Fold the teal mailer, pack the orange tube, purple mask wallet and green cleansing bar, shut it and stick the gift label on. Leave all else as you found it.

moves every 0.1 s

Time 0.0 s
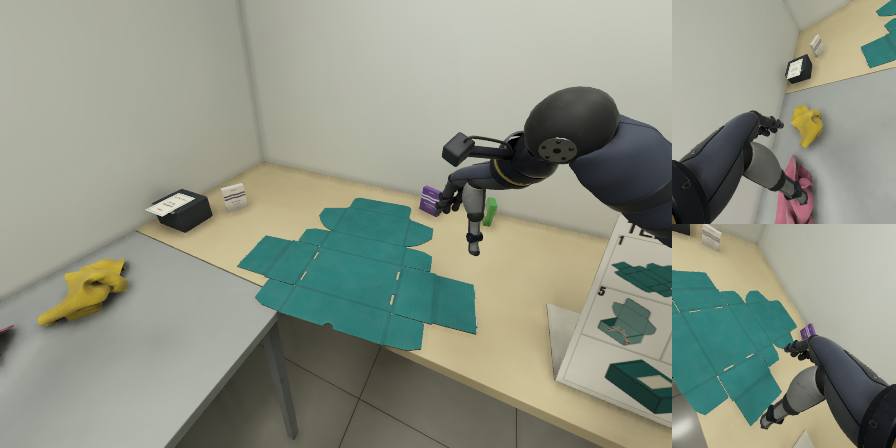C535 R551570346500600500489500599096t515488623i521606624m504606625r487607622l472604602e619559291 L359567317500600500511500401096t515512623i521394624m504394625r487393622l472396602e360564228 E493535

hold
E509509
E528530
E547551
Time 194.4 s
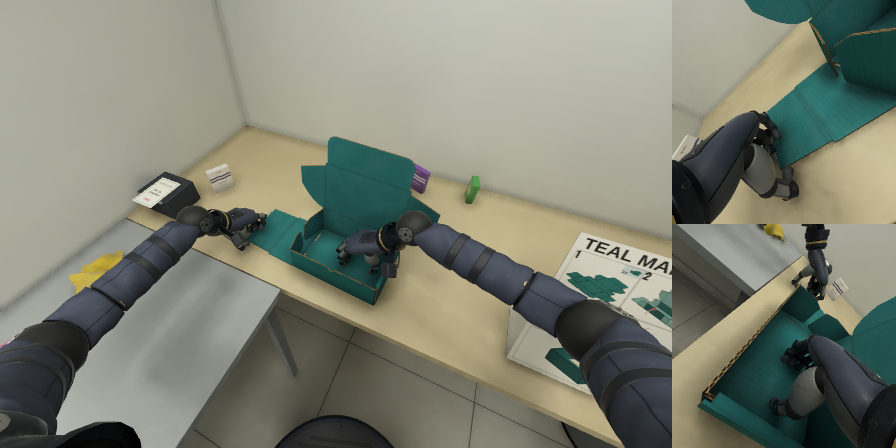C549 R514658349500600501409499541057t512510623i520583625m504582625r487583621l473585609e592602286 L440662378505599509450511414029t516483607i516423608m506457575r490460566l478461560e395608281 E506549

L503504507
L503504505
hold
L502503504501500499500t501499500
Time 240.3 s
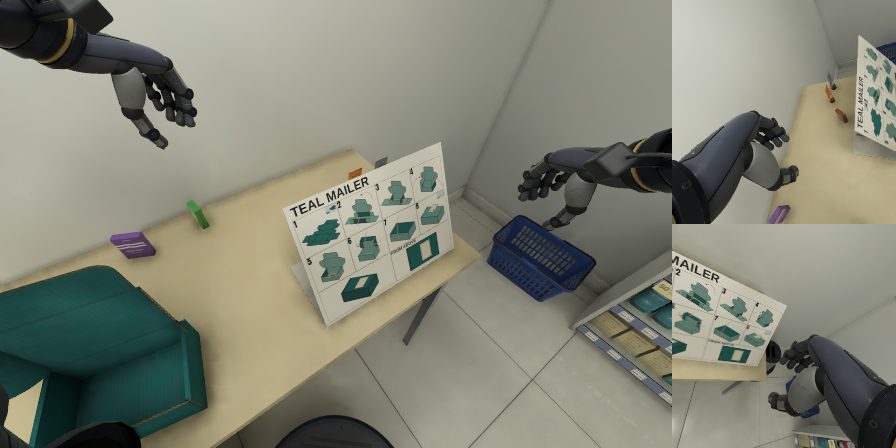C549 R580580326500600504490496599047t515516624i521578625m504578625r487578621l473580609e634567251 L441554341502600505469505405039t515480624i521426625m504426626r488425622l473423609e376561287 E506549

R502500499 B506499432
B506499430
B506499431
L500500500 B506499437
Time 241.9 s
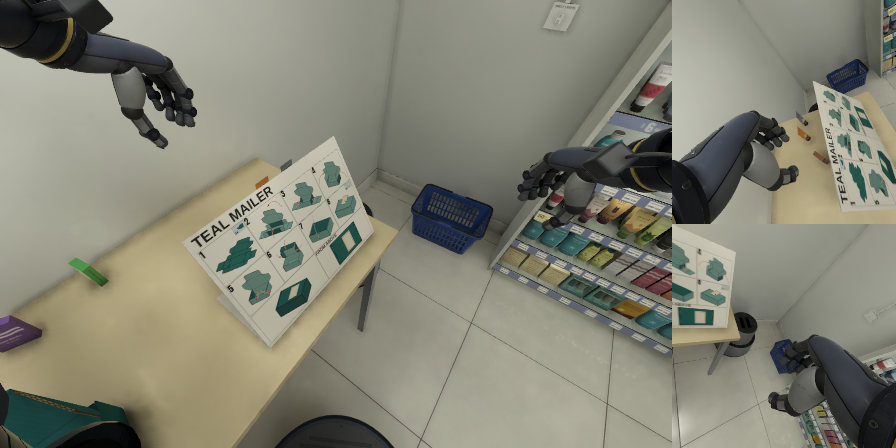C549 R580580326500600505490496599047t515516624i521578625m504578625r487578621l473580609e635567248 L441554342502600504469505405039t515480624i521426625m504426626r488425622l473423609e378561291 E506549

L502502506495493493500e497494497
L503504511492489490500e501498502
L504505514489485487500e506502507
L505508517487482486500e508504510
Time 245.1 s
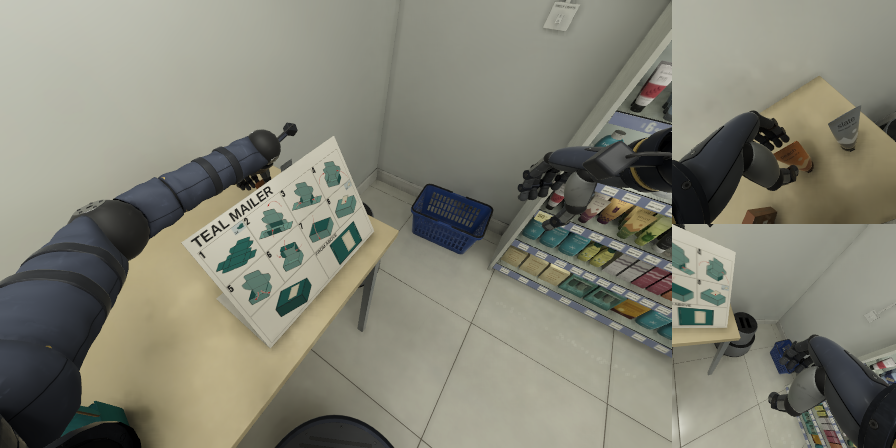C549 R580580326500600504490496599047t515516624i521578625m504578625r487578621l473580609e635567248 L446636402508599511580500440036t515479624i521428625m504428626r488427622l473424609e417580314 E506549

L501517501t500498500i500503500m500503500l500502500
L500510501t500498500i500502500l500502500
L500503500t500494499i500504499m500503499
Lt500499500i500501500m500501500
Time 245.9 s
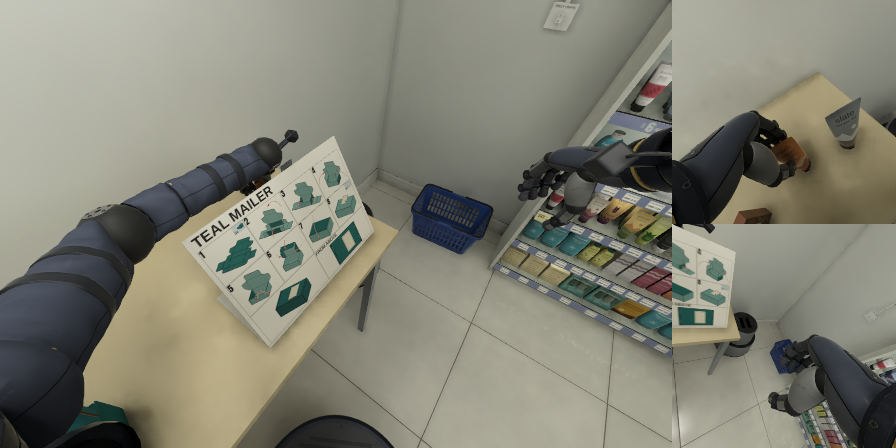C549 R580580326500600504490496599047t515516624i521578625m504578625r487578621l473580609e634567248 L446639403508599511580500440022t515472624i521434625m504435625r488435622l472433610e418582314 E506549

Lt500498501i500503501m500504501r500505500
Li500504500m500505500r500505500l500506500
L500500500t500496500i500505500m500505500r500505500l500506500
Lt500495500i500506500m500506500r500505500l500506500
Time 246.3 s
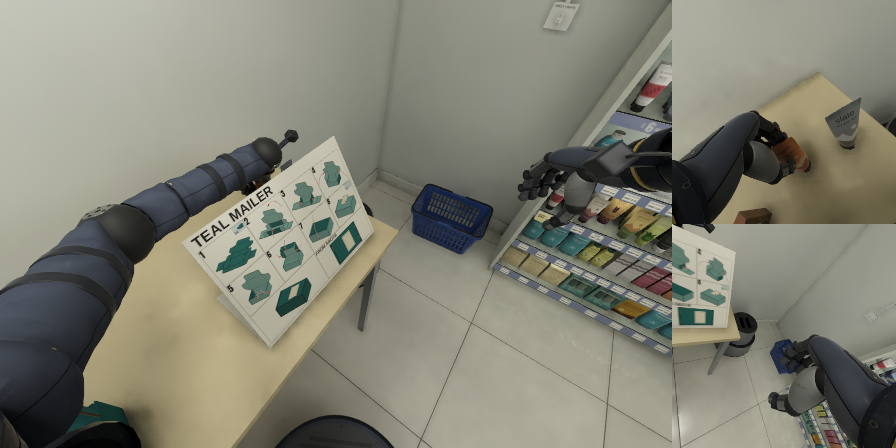C549 R580580326500600504490496599047t515516624i521578625m504578625r487578621l473580609e634567248 L446639403508599511580500440016t515469625i521439625m504439626r488441622l472441610e418582314 E506549

Lt500495500m500505500r500505500l500506500
Lt500498499i500501499m500501499l500502500
Lt500493498i500502499m500501499
Lt501489496i500504498m500502498
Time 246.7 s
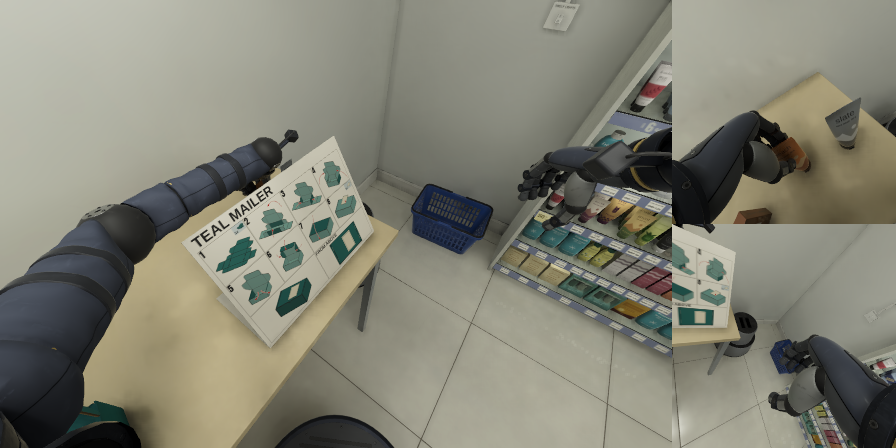C549 R580580326500600504490496599047t515516624i521578625m504578625r487578621l473580609e634567248 L446639403508599511580500440014t515469625i521440625m504440626r488445622l472444610e418582314 E506549

Lt501487496i499505498m500504498
Lt501489497i499506498
Lt500489497i499507498m500505498r500501500
hold
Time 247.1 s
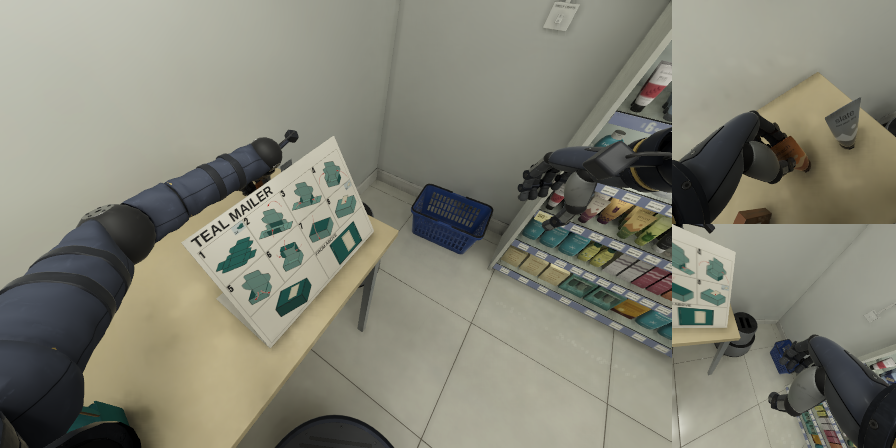C549 R580580326500600504490496599047t515516624i521578625m504578625r487578621l473580609e634567248 L446639403508599511580500440013t515467624i521440625m504440625r488445622l472444610e418582314 E506549

Li500507498
L500498500
L500491500
L500481500e495489502
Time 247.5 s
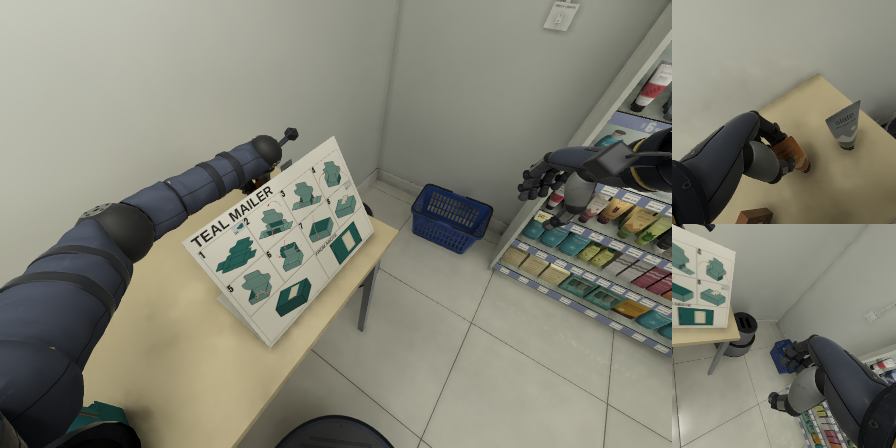C549 R580580326500600504490496599047t515516624i521578625m504578625r487578621l473580609e635567248 L447638403508599511580500440013t515467624i521440625m504440625r488446622l472444610e418582314 E506549

L500470500
L499460499
L499452499
L500446500
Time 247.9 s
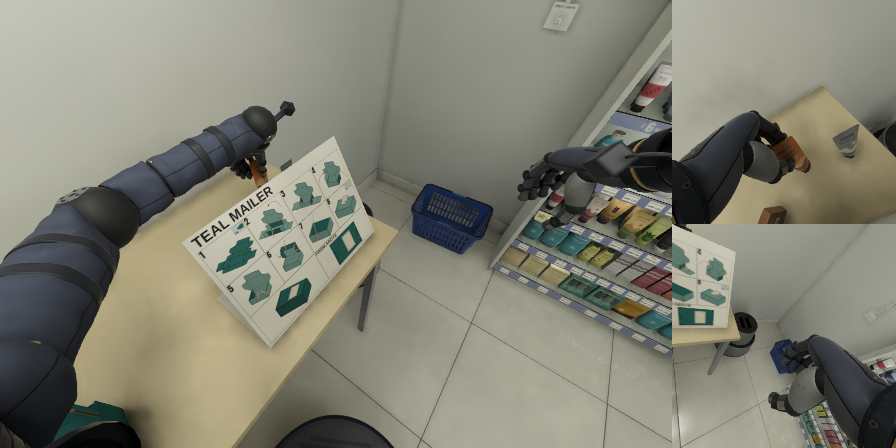C549 R580580326500600504490496599047t515516624i521578625m504578625r487578621l473580609e635567248 L446619403508599512580500440013t515467624i521440625m504440625r488446622l472444610e415575316 E506549

L500444500e496475504
L500445500e497472504
L500455499
L500469499
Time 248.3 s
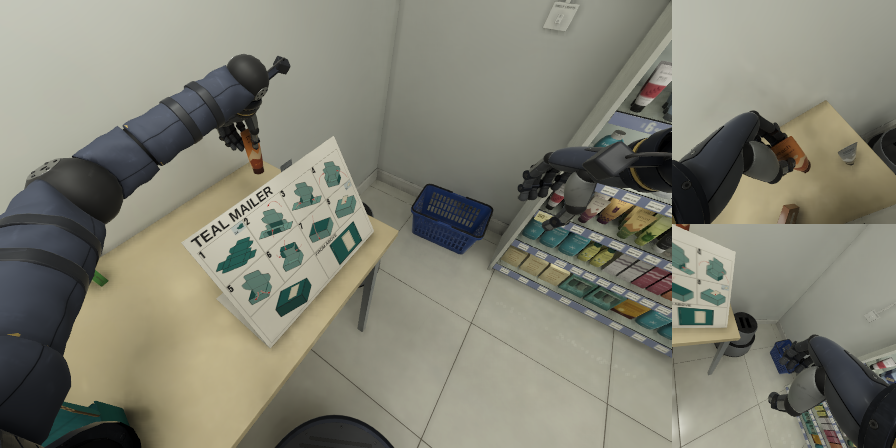C549 R580580326500600504490496599047t515516624i521578625m504578625r487578621l473580609e634567248 L446598402508599511580500440013t515467624i521440625m504440625r488446622l472444610e414564318 E506549

L500485500
hold
hold
hold
B500500501
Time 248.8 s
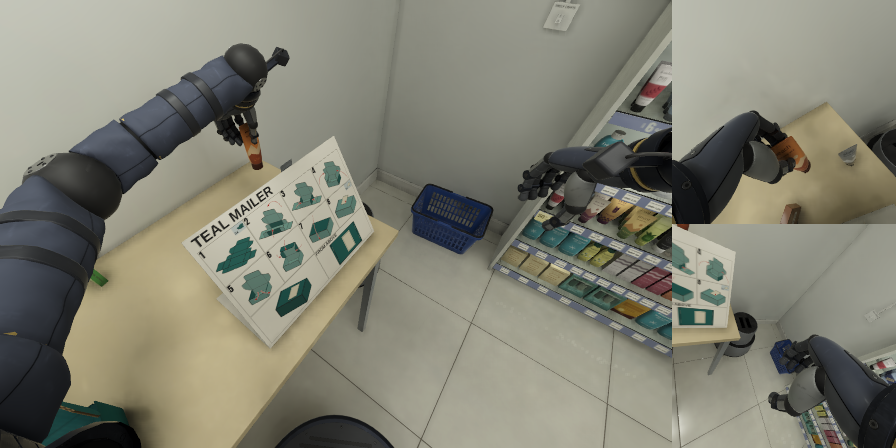C549 R580580326500600504490496599047t515516624i521578625m504578625r487578621l473580609e635567248 L446595402508599511580500440013t515467624i521440625m504440625r488446622l472444610e414563318 E506549

B500500508
B500500523
L498500500 B500500540
R497499501 L496500500 B500500553
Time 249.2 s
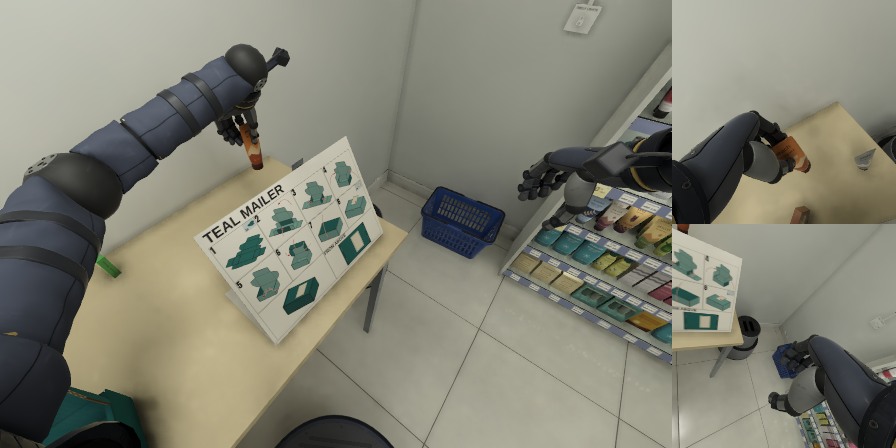C549 R579580326500600505490495599047t515516624i521578625m504578625r487578621l473580609e634567248 L446595403508599511580500440013t515467624i521440625m504440625r488446622l472444610e414563318 E506549

R496499501 B500500563
L498500499 B500500569
L499500499 B500500570
B500500567
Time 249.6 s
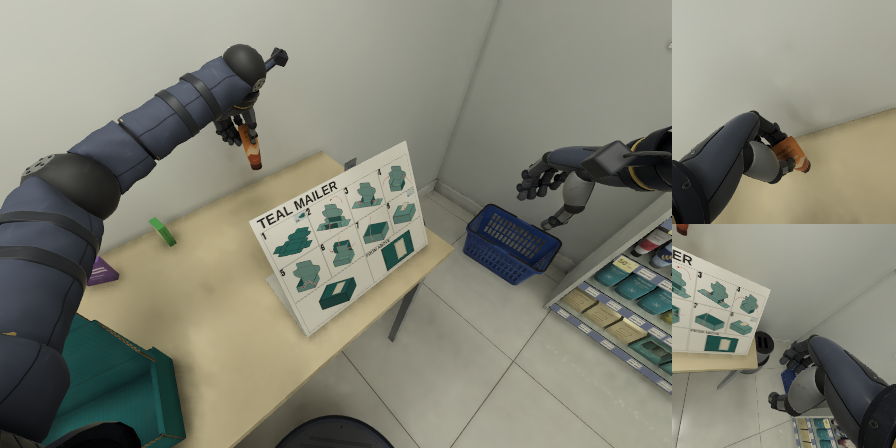C549 R579580326500600504490496599047t515516624i521578625m504578625r487578621l473580609e634567249 L446596402508599511580500440013t515467624i521440625m504440625r488446622l472444610e414563317 E506549

B500500561
B500500551
L501499500 B500500538
L502499500 B500500522
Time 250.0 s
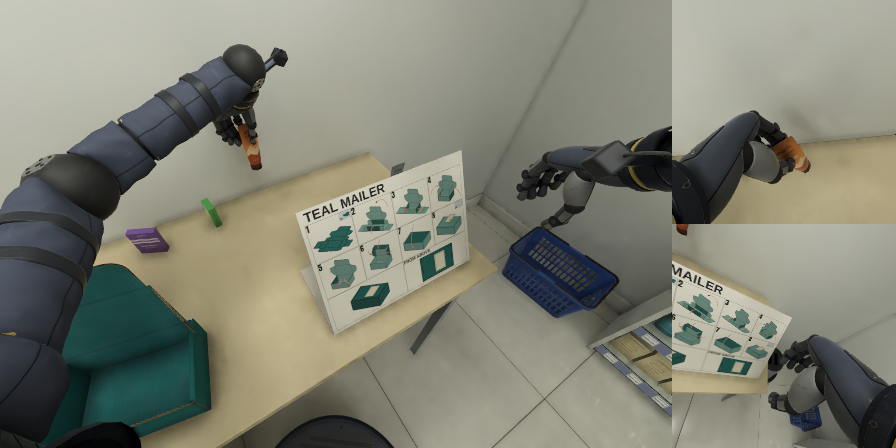C549 R579580326500600504490496599047t515516624i521578625m504578625r487578621l473580609e635567249 L446596402509599511580500440013t515467624i521440625m504440625r488446622l472444610e414563317 E506549

R502500499 L503498500 B500500509
R503500498 L504499500 B500500506
B500500512
R500500500 B499500522
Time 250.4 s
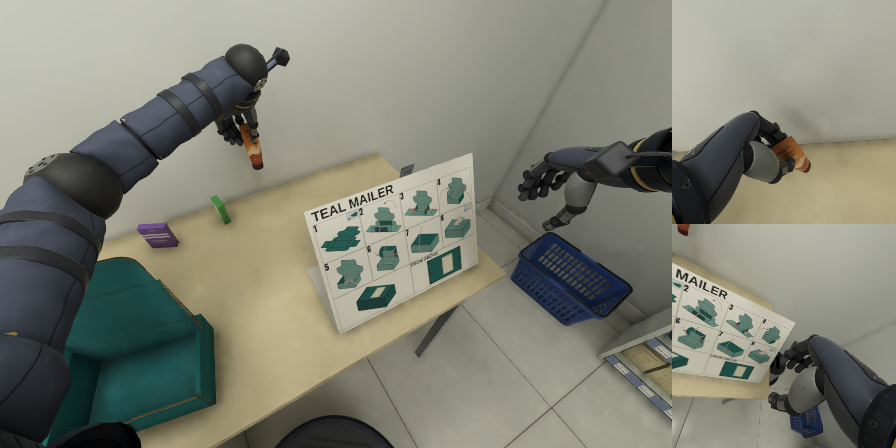C549 R580580326500600505490496599047t515516624i521578625m504578625r487578621l473580609e634567248 L446595403508599511580500440013t515467624i521440625m504440625r488446622l472444610e414563318 E506549

R497500501 L496500499 B498500531
B498500538
B498500545
B497500552
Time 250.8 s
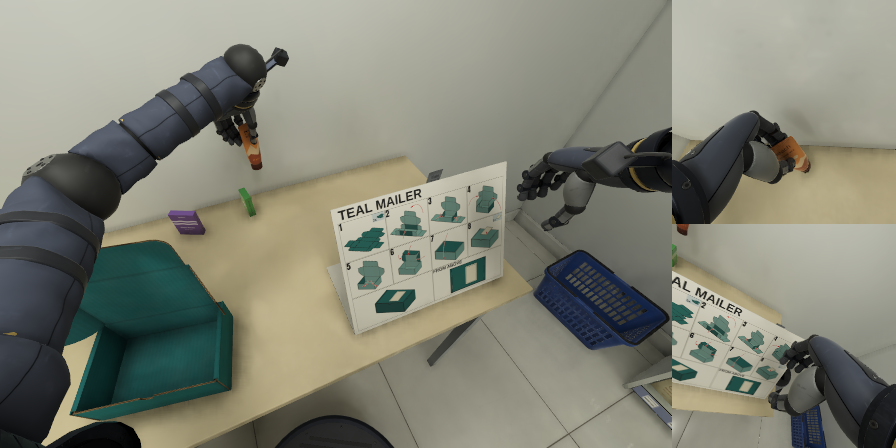C549 R580580326500600504490496599047t515516624i521578625m504578625r487578621l473580609e635567248 L446596402508599511580500440013t515467624i521440625m504440625r488446622l472444610e414563318 E506549

R500500500 L500500500 B496500558
B496500563
R498499500 L498499499 B497500568
B496500573
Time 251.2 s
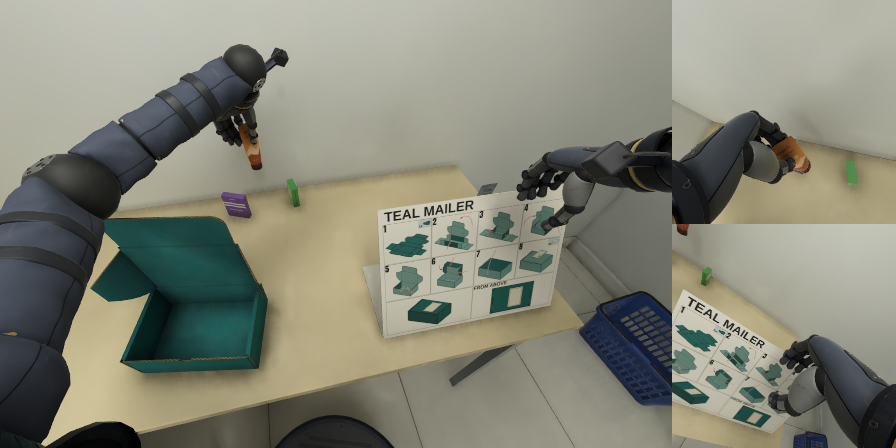C549 R579580326500600504490496599047t515516624i521578625m504578625r487578621l473580609e633567252 L446596402508599511580500440013t515467624i521440625m504440625r488446622l472444610e411563315 E506549

B496500577
B495500580
L499499499 B495499582
B495499583
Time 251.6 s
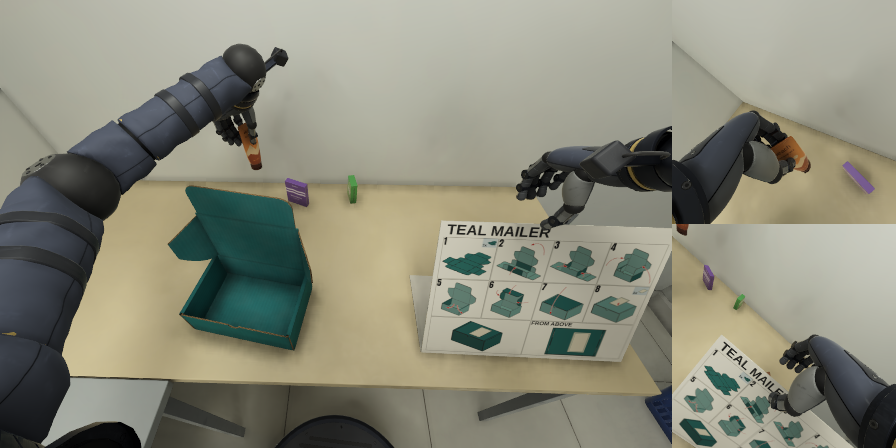C549 R579580327500600504490496599047t515516624i521578625m504578625r487578621l473580609e634567249 L446595402508599511580500440013t515467624i521440625m504440625r488446622l472444610e414563317 E506549

B496499583
B496499583
B496499582
B495499580
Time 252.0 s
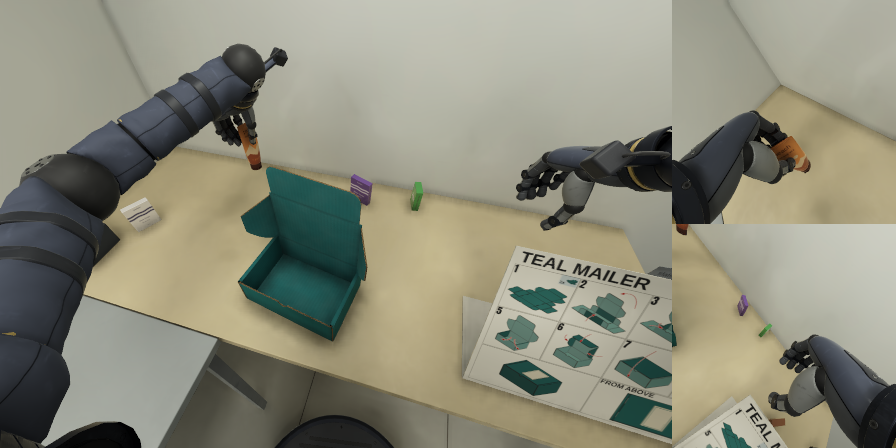C549 R579580327500600504490496599047t515516624i521578625m504578625r487578621l473580609e634567249 L446596402508599511580500440013t515467624i521440625m504440625r488446622l472444610e414563317 E506549

B495499576
B496499573
B497499568
B497499564
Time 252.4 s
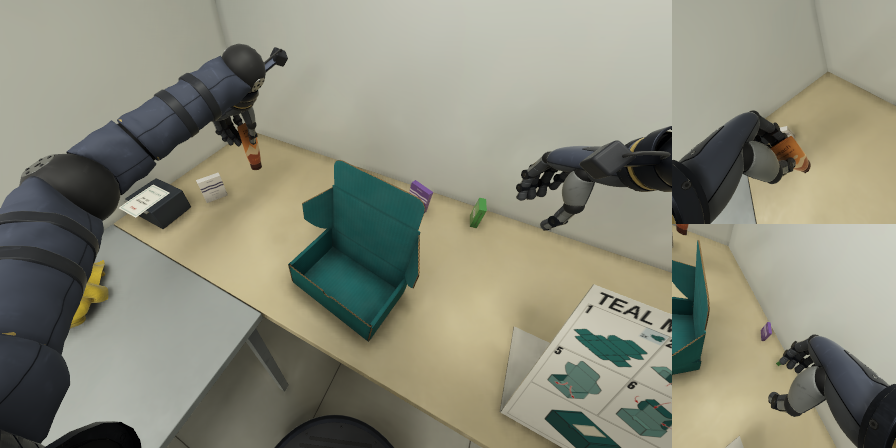C549 R579580327500600504490496599047t515516624i521578625m504578625r487578621l473580609e634567249 L446595402508599511580500440013t515467624i521440625m504440625r488446622l472444610e414563318 E506549

B497499558
L501499499 B497499552
L501499499 B497500545
R501500499 B498500538
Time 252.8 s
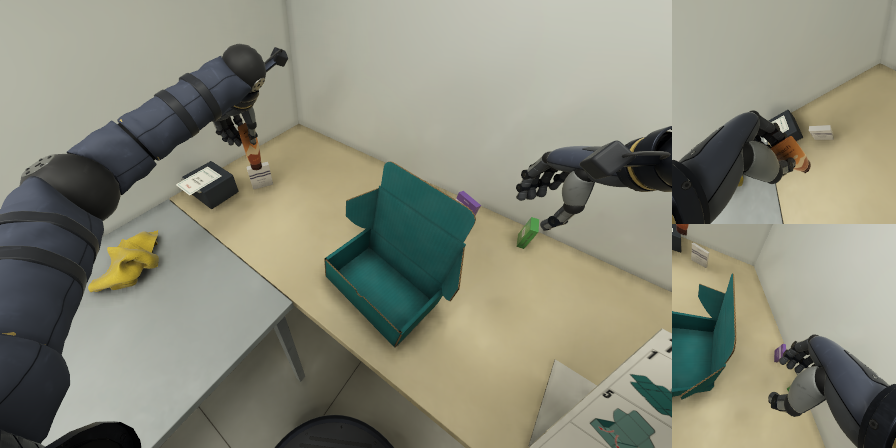C549 R579580327500600504490496599047t515516624i521578625m504578625r487578621l473580609e635567249 L446596402508599511580500440013t515467624i521440625m504440625r488446622l472444610e414563318 E506549

R502500499 L502499500 B499500531
B499500524
B499500516
R501500499 L501500500
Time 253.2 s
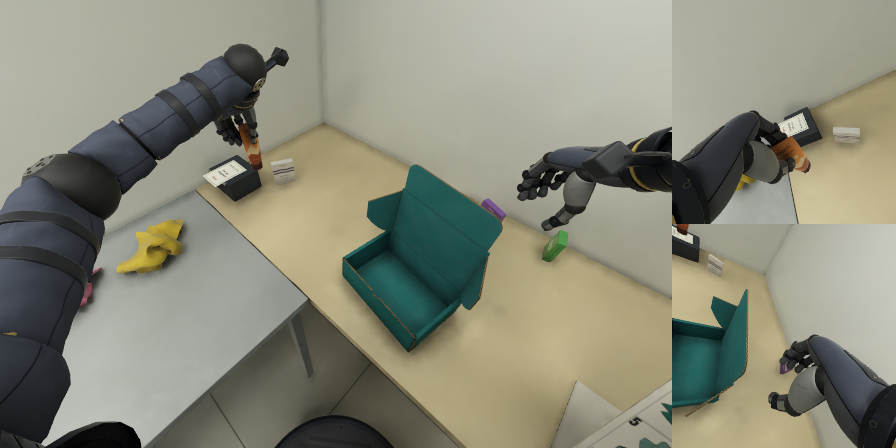C549 R580580326500600504490496599047t515516624i521578625m504578625r487578621l473580609e635567248 L446596402508599511580500440013t515467624i521440625m504440625r488446622l472444610e414563317 E506549

hold
hold
hold
hold
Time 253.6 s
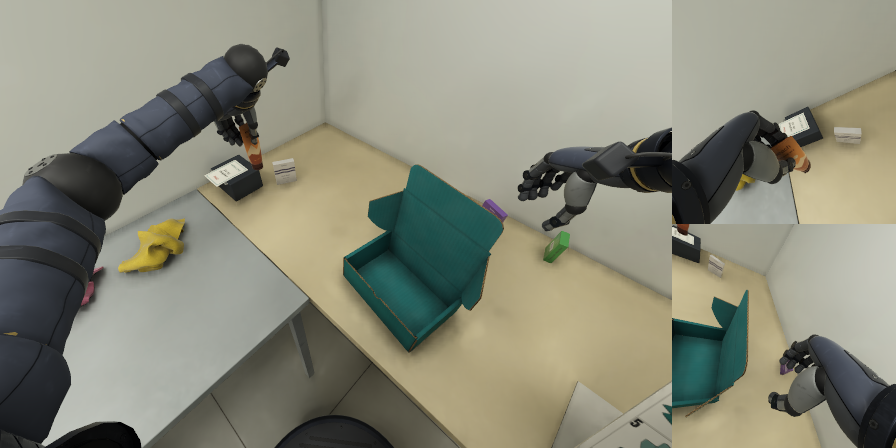C549 R580580326500600504490496599047t515516624i521578625m504578625r487578621l473580609e634567248 L446596403508599511580500440013t515467624i521440625m504440625r488446622l472444610e414563318 E506549

hold
hold
hold
L506501495500504503500
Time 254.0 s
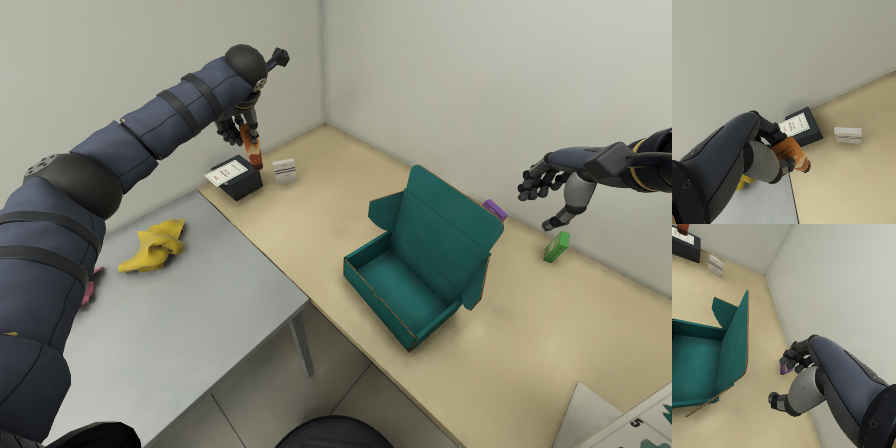C549 R580580326500600504490496599047t515516624i521578625m504578625r487578621l473580609e635567248 L446596403508599511580500440013t515467624i521440625m504440625r488446622l472444610e415563318 E506549

L513502489500509505500
L522504481500514509500
L530505475500519511500
L536507470499522512500
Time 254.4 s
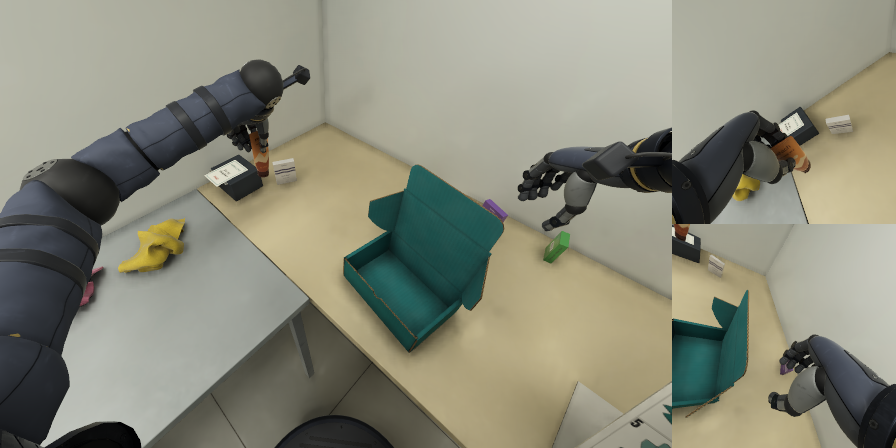C549 R580580326500600504490496599047t515516624i521578625m504578625r487578621l473580609e635567248 L453597397500599511569508428013t515467624i521440625m504440625r488446622l472444610e413565317 E506549

L537508469499522513500e500500500
L538508468500523512500
L539508467500523511500
L541509466499523511500
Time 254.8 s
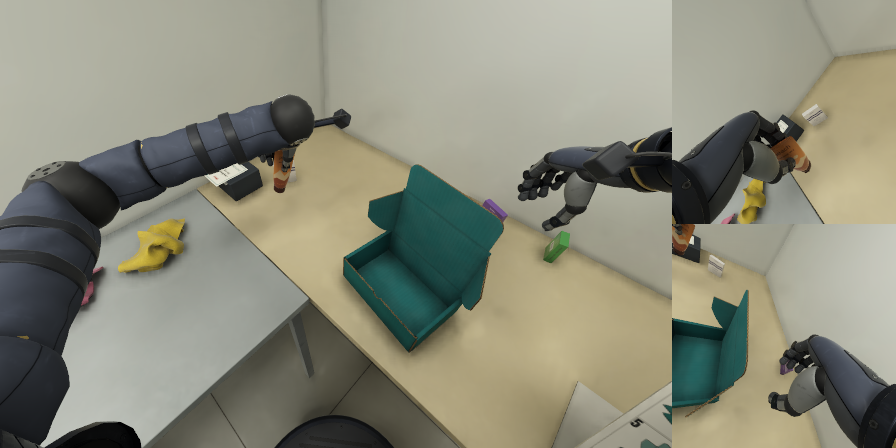C549 R580580326500600504490496599047t515516624i521578625m504578625r487578621l473580609e634567248 L471601381484598514534519408013t515467624i521440625m504440625r488446622l472444610e413565317 E506549

L542509466500524511500
L543509465500524510500e514499505
L543509464500524509500
L544509464501524509500
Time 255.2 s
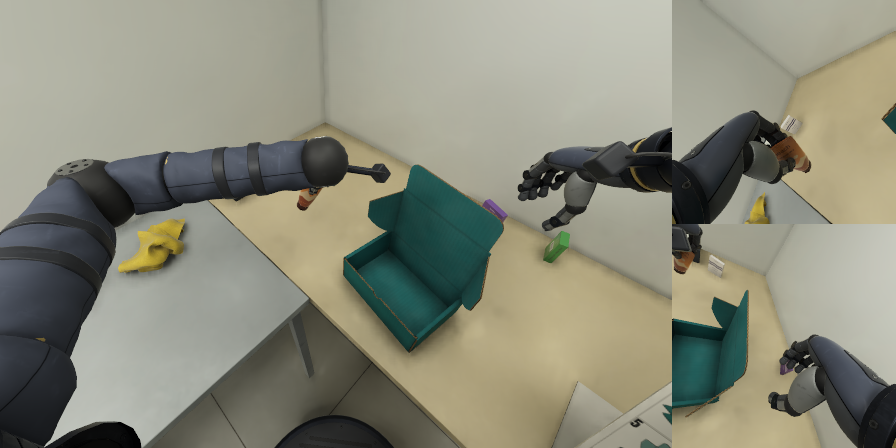C549 R580580326500600504490496599047t515516624i521578625m504578625r487578621l473580609e634567248 L487604368476595521501522402013t515467624i521440625m504440625r488446622l472444610e419566319 E506549

L544510464501525509500
L544510464501525509500e523499506
L544509464502524508500e525497506
L544508465503524507500
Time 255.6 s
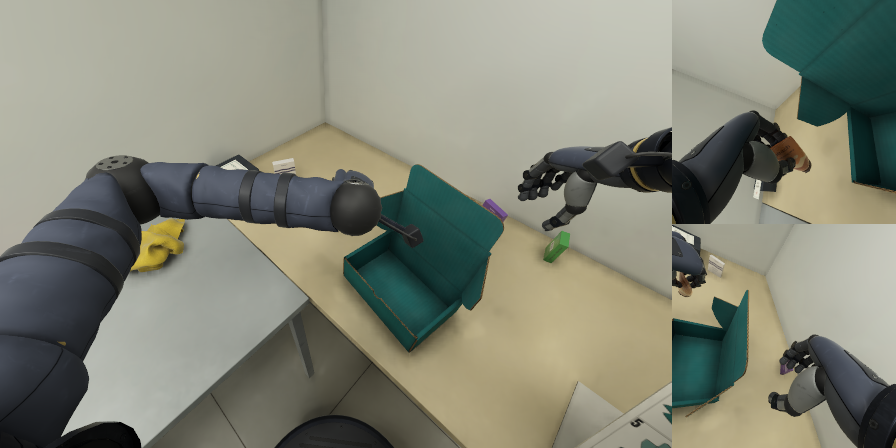C549 R580580326500600504490496599047t515516624i521578625m504578625r487578621l473580609e635567248 L508609351473590534458521412013t515467624i521440625m504440625r488446622l472444610e430566321 E506549

L545508465503525507500
L543508466504524507500
L540507469504523506500e528497502
L531505476503518504500t500490497i500507498
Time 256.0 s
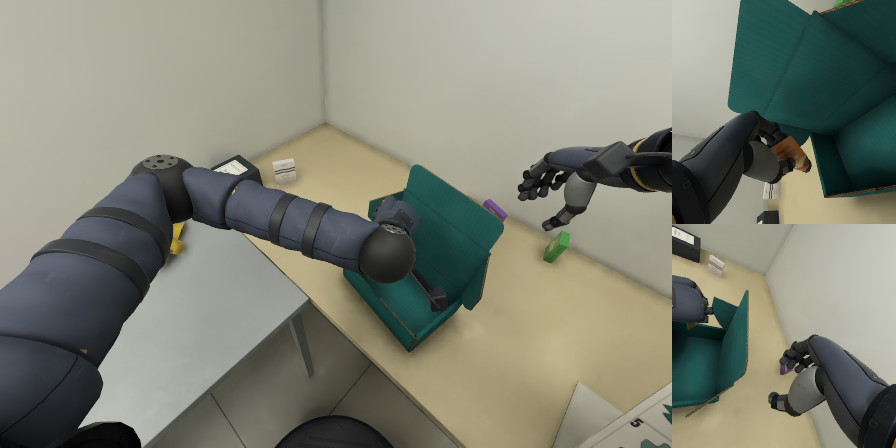C549 R580580326500600504490496599047t515516624i521578625m504578625r487578621l473580609e634567248 L527612337479585548428519434013t515467624i521440625m504440626r488446622l472444610e442566323 E506549

L521503484503512503500
L510501492501506501500
L502500497500502500500
hold
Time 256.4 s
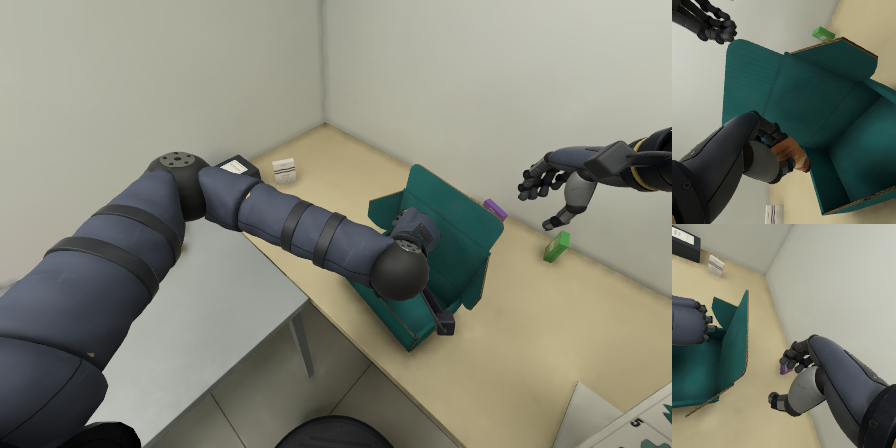C549 R580580326500600504490496599047t515516624i521578625m504578625r487578621l473580609e634567248 L533613333482583553420519443013t515468624i521440625m504440626r488446622l472444610e446566323 E506549

hold
L500510501
L500522500
L500533500e501516497
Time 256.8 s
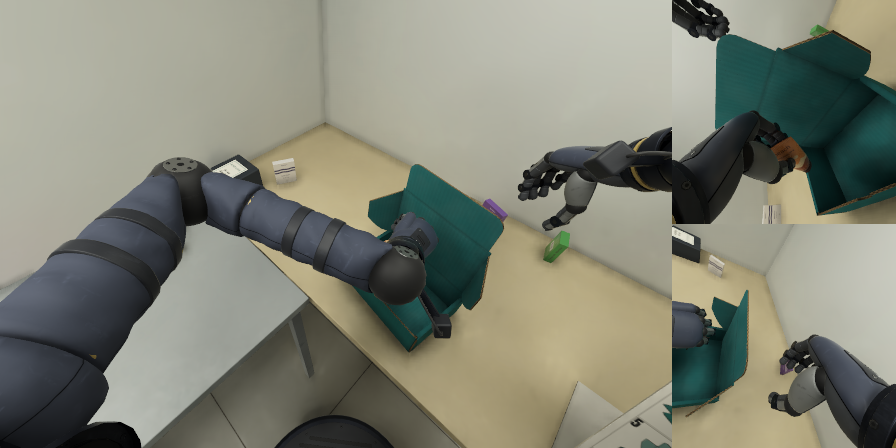C549 R580580326500600505490495599047t515516624i521578625m504578625r487578621l473580609e634567248 L532617333482583552420519443013t515468624i521440625m504440626r488446622l472444610e446569322 E506549

L500538500e502518496
L499538500e502519495
L500535499
L500528500
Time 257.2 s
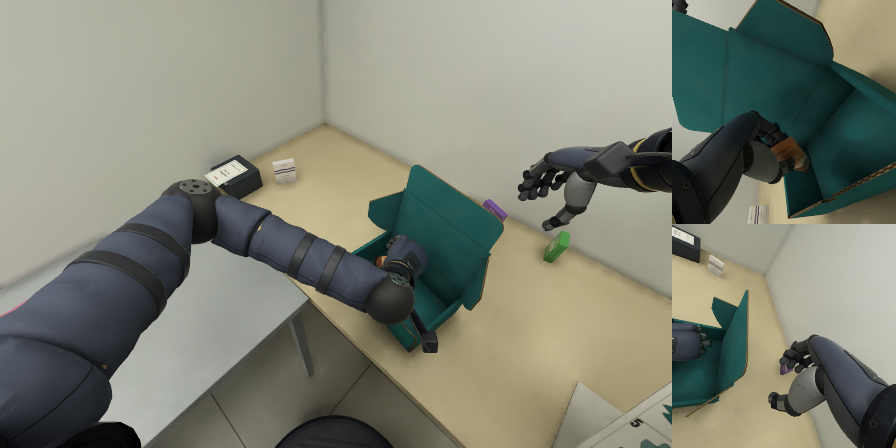C549 R580580326500600505490495599047t515516624i521578625m504578625r487578621l473580609e634567248 L532634333482583552420519443013t515468624i521440625m504440626r488446622l472444610e447577320 E506549

L500523500
L501517498
L504513495
L506510494
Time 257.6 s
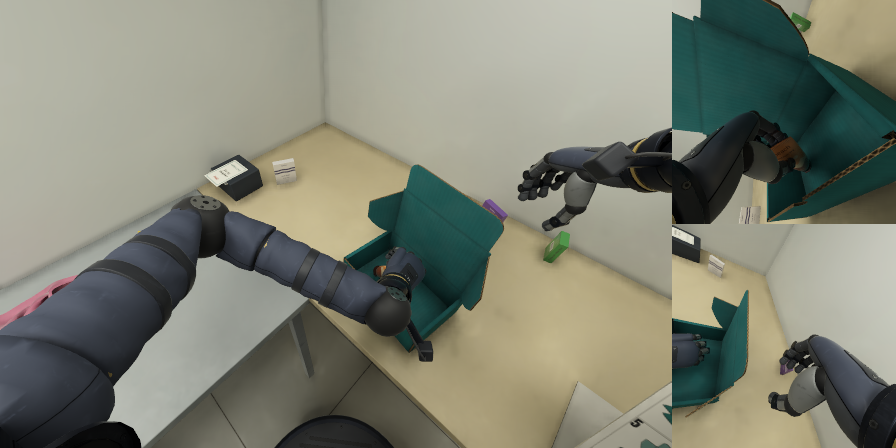C549 R580580326500600504490496599047t515516624i521578625m504578625r487578621l473580609e635567248 L533642332482583553420519443013t515468624i521440625m504440625r488446622l472444610e449582318 E506549

L507509492
L508510492
L508511493e510505497
L507512493
